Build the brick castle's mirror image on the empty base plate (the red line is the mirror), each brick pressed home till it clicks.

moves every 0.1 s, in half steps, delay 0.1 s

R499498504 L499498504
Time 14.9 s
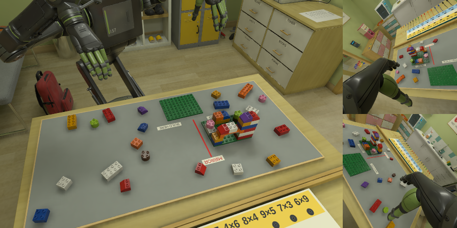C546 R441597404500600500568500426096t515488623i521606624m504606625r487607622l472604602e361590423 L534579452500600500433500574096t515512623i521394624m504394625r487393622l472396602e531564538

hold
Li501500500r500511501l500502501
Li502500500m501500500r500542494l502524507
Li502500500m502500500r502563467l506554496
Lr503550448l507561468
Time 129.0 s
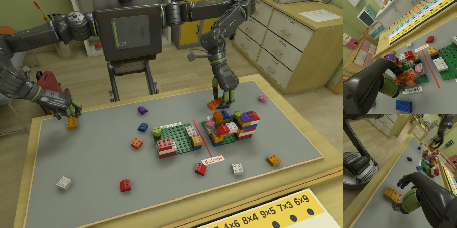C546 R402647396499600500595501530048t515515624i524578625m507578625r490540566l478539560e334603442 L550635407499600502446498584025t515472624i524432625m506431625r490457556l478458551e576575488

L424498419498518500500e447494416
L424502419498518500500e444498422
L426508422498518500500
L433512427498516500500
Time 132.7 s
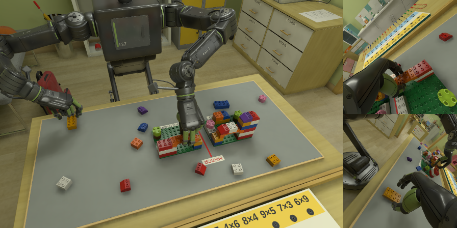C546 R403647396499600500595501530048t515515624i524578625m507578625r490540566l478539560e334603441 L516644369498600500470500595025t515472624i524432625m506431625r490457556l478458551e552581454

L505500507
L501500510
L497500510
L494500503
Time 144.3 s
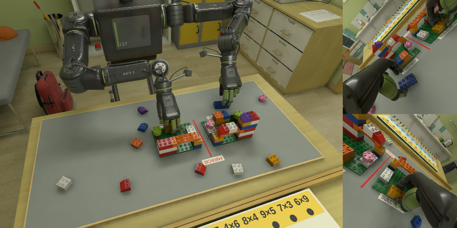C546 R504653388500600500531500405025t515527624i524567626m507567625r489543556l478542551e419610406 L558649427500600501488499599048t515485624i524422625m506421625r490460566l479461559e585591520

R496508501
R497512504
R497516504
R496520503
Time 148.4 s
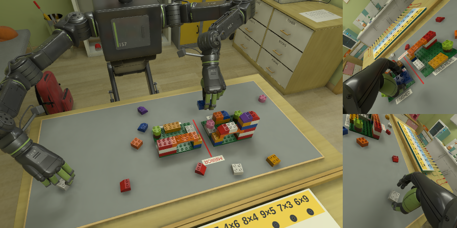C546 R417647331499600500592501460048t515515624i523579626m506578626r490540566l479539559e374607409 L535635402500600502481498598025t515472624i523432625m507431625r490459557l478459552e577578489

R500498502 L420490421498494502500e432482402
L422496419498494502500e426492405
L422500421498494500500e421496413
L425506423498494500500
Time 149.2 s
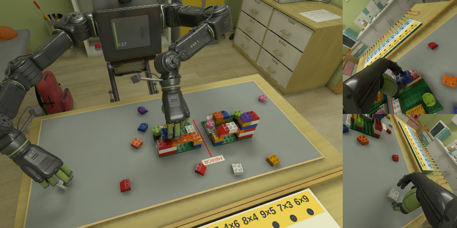C546 R416647331499600500592501461048t515515624i523579626m506578626r490540566l479539559e375607409 L503636368500600501473499596025t515472624i523432625m507431625r490457556l478458551e546577451

L489508489
L498502498
hold
L502498502
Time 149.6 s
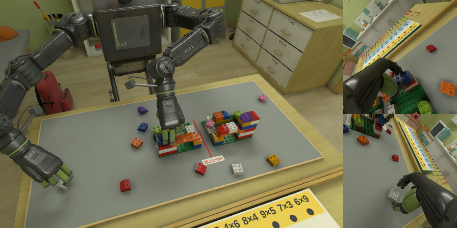C546 R416647331499600500592501461048t515515624i523579626m506578626r490540566l479539559e374607409 L501638365500600500472500596025t515472624i523432625m507431625r490457556l478458551e540579448

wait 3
R503496504 L503498504
L505498505
hold
hold
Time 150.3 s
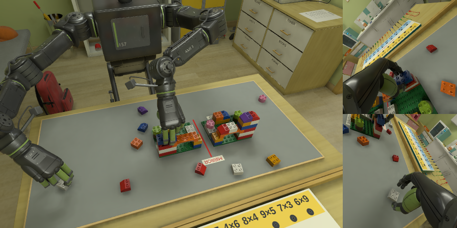C546 R417647331499600500592501461048t515515624i523579626m506578626r490540566l479539559e374607409 L501638365500600500472500596025t515472624i523432625m507431625r490457556l478458551e541579448

hold
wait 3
L499500504500498500500
L499502504
L499504504500498500500
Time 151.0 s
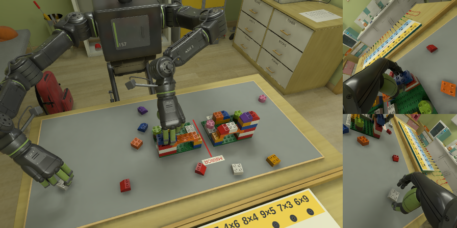C546 R417647331499600500592501461048t515515624i523579626m506578626r490540566l479539559e374607409 L501638365500600500471500596025t515472624i523432625m507431625r490457556l478458551e541579448

L501506504
L501506504
L502504502
L502502500
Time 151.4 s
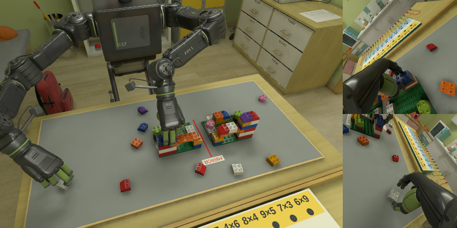C546 R417647331499600500592501461048t515515624i523579626m506578626r490540566l479539559e374607409 L501640365501600501470500596025t515472624i523432625m507431625r490457556l478458551e541580448

L502500498
L500500500
L496500501e492496497
L495500505
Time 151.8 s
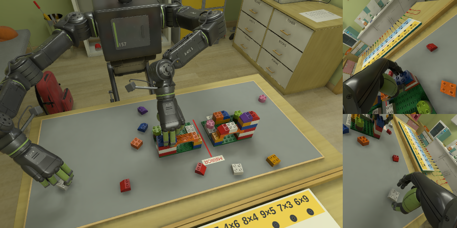C546 R417647331499600500592501461048t515515624i523579626m506578626r490540566l479539559e374607409 L501640365501600501470500595025t515472624i523432625m507432625r490457556l478458551e540580447

R502498502 L499500510500500502500
L505500511
L509500505
L508502501
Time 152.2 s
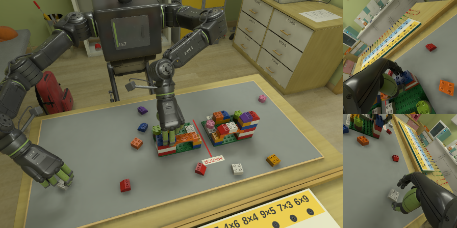C546 R417647331499600500592501461048t515515624i523579626m506578626r490540566l479539559e374607409 L501640366500600500470500596025t515472624i523432625m507431625r490457556l478458551e541579448

L504506501
L500510502
L500514502
L501518504
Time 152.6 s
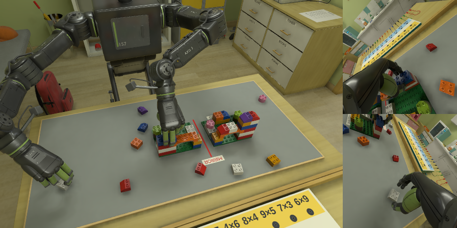C546 R417647331499600500592501461048t515515624i523579626m506578626r490540566l479539559e374607409 L501641366500600500470500596025t515472624i523432625m507431625r490457556l478458551e541580448

L501522504
L501526506
L501530506
L501532506
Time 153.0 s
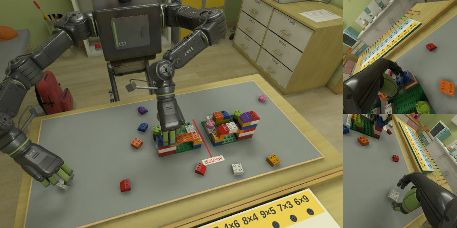C546 R417647331499600500592501461048t515515624i523579626m506578626r490540566l479539559e375607409 L501642366500600499470501595025t515472624i523432625m507432624r490457556l478458551e541580448

L502498500500500500500
L502498500502500500500
hold
hold
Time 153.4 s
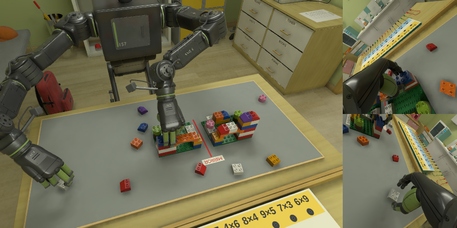C546 R417647331499600500592501461048t515515624i523579626m506578626r490540566l479539559e375607409 L501641365500600500470500595025t515472624i523432625m507432625r490457556l478458551e541580448

hold
hold
L502498502
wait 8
R502506502498500500500 Lt502478493i499512497m499511497
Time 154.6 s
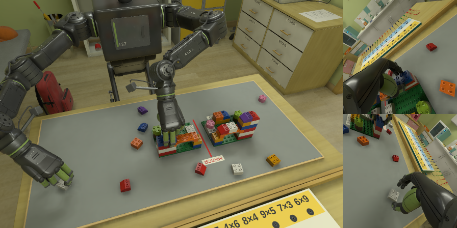C546 R417647331499600500592501461048t515515624i523579626m506578626r490540566l479539559e374607409 L501641365500600500470500595025t515472624i523432625m507432625r490457556l478458551e541580448

R502516500t500501500m500499500 Lt500498500i500501500m500501500
R502522500498500500500t500507499i500497499m500496499 Lt500502500i500498500m500498500
R504524501t500503500i501496500m500497500 L499496504t500503500i500496500m500496500
R502524502t501510499i500494500m500494499r500500499l500500499 L499488504502500498500t500509500i500493500m500493500r500501502l500501501
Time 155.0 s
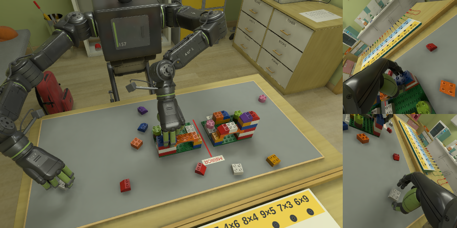C546 R417650331499600499592501461045t515517624i523578625m506577625r490540566l479539559e374609409 L501641365500600500470500595029t515474624i524430626m507430625r490457556l478458551e541580448

R502520502t500501500i500497500m500498500r500500501l500500501 L502478502t500505500i500497500m500497500r500502504l501502503
R500512502t500508499i500496499m500495499r500500499l500500499 L502470502t500509500i500494500m500494500r500501503l500501503
R499506504t499501501i500495500m500496501r500500501l500500501 L503468504t500505500i500497500m500497500r500503504l501501506
Rt500509500i500489500m500489500 L515468512r500501505
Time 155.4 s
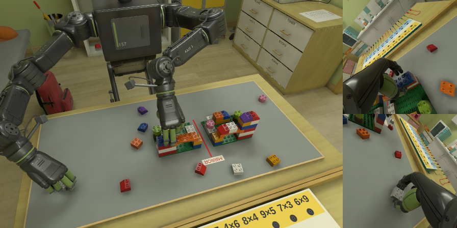C546 R417655330499600499592500461034t515523624i523572625m506572625r490540566l479539559e375611409 L501637365500600501470499595041t515481624i524424626m507424625r490459559l478460553e541579448

Rt500503500i500492500m500501500 L528468520498498500500l501501504
Rt501514496i499496498m500495497r500500499l501500499 L552472535498496500500r500499503l500500502
R500498502500500500500t503530489i498490496m499488494r500500497l501500497 L572478550500496500500r500500502e562484547
Rt505539482i498483493m499482492 L589482560500496500500r500500502l500500501e573484560
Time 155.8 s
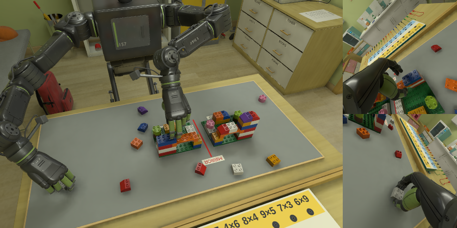C546 R417656330499600499592500461028t515526624i524568626m506569625r490540566l479539560e375611409 L507631370501600500469500595048t515485624i524422626m507422625r490460564l479461559e547575453

Rt505536484i498482494r500500497l501500497 L596488567500494500500e576492569
R501492504t505537483i498479493m500479492r500500497 L600494568502494500500e573502574
R503486504l500500498 L600500568502496500500e568510578
R515478508500504500500t504537483r500500497l500500498 L600504570500494500500e564512583
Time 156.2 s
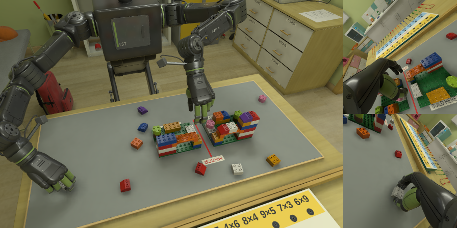C546 R417655330499600499592500461025t515529624i524569625m506569625r490540562l479539556e375611409 L527629384500600500465500594048t515485624i524422626m507422625r490460566l478461560e564573468

R530470514500510500500 L600506570500494498500e557516586
R551464523498518500500r500501497l500501498 L600512568502494498500e549522585
R574460532498524500500 L600518568502494500500e543528586
R592458538500530500500 L600522570500494500500e536530590
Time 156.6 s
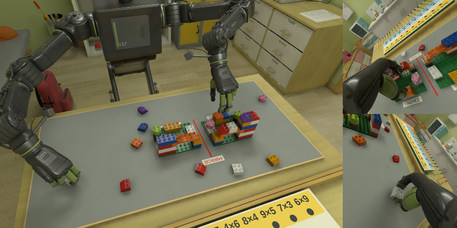C546 R424650333499600499589500454025t515528624i525568625m508569625r490540559l479540554e372610410 L548631399500600500461500592048t515485624i524422626m507422625r490460566l478461560e577577488

R601456542500534500500t505538482r500501498l500501498 L600526570500494498500
R605456544500534498500 L602528568
R605456542500534498500 L600532568502496498500
R603460542502534500500r499501499l500501499e557472479 L600532570500494498500
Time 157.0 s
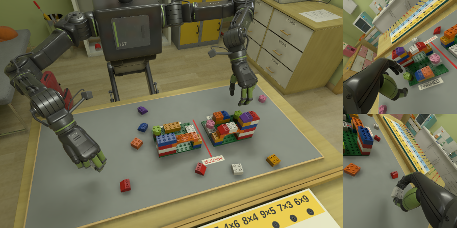C546 R445641342499600499575500434025t515528624i525568625m508569625r490542557l478541552e374607409 L570637414500600500458500591048t515485624i524422626m507422625r490460566l478461560e584585508

R603462542502536500500e569468479 L598530569500494498500
R603466544500536498500 L596528567502494498500
R601472544500534498500 L589526562502494500500
R598480539500534500500 L574520550500496500500
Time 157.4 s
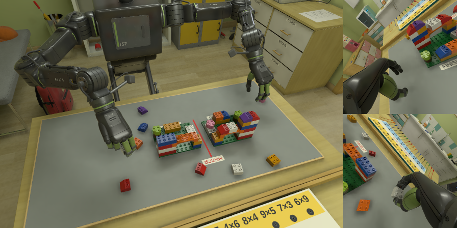C546 R466634350499600500558500419025t515528624i525568625m508569625r490542556l478542551e389601404 L589644427500600500455500589048t515485624i524422626m507422625r490460566l478461560e584593526

R592488536500532500500 L555514540500496498500
R576496532500526498500 L533508525
R557504526500520500500 L517502512
R534506515500512500500t506538482r500501500e544494504
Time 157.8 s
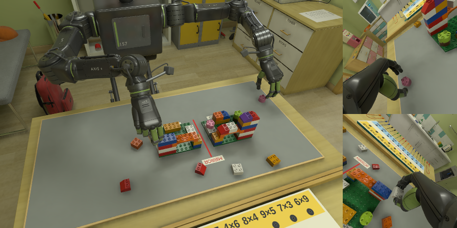C546 R490630359500600500535500406025t515528624i525568625m508569625r490542556l478542551e409598404 L604649438500600501452499588048t515485624i524422626m507422625r490460566l478461560e583597533

R517506508498506500500e522496505 L498496502
Re510498501
R497500504500500498500
R498496502
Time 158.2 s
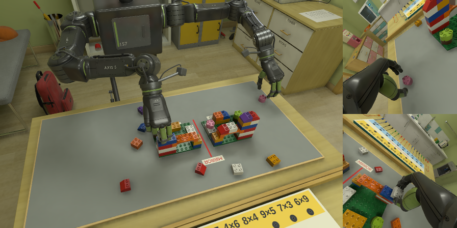C546 R495632361499600499529500404025t516528624i525568625m508568625r490543556l478542551e415598405 L605649438500600501452499588048t515485624i524422626m507422625r490460566l478461560e583597534

hold
R498498502500500500500
hold
L496496499
L494496499
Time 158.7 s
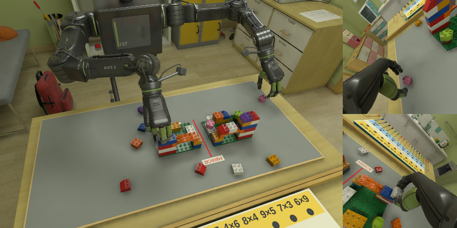C546 R495632361500600500529500404025t516528624i525568625m508568625r490543556l478542551e415598404 L605649438500600501452499588048t515485624i524422626m507422625r490460566l478461560e583597534

hold
hold
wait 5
R494498499
hold
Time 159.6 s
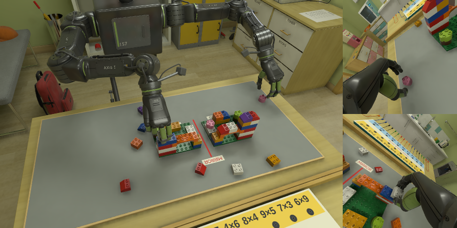C546 R495632361500600500529500404025t516528624i525568625m508568625r490543556l478542551e415598404 L605649438500600501452499588048t515485624i524422626m507422625r490460566l478461560e583597534

hold
hold
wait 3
R497500504500502502500
R495502505497504504500
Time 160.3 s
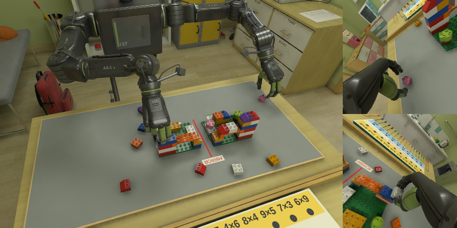C546 R495632361500600500529500404025t516528624i525568625m508568625r490543556l478542551e414598404 L605649438500600501452499588048t515485624i524422626m507422625r490460566l478461560e583597534

R495504505
R496504503498502502500
R496506501
R498506502
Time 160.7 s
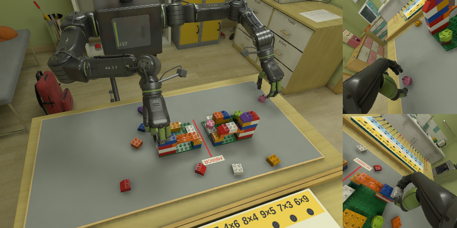C546 R494633362498600498527499404025t516528624i525568625m508568625r490543556l478542551e415598404 L605649438500600501452499588048t515485624i524422626m507422625r490460566l478461560e583597534

hold
R498500498
R496500497
R494500501
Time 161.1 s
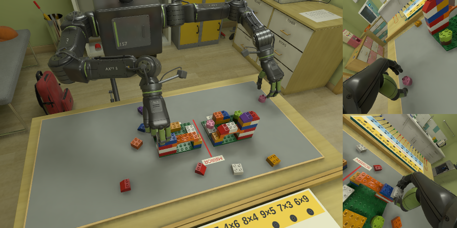C546 R494634361498600498527499404025t516528624i525568625m508568625r490543556l478542551e415598405 L605649438500600501452499588048t515485624i524422626m507422625r490460566l478461560e583597534

R491500505
R495500507
R501500508 L496496501
R507500505
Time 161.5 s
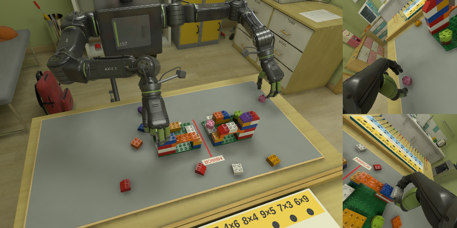C546 R494634362498600498526499404025t516528624i525568625m508568625r490543556l478542551e414599404 L605649438500600501452499588048t515485624i524422626m507422625r490460566l478461560e583597534

R506502503
R500506502
R496510501
R496514501t506538482
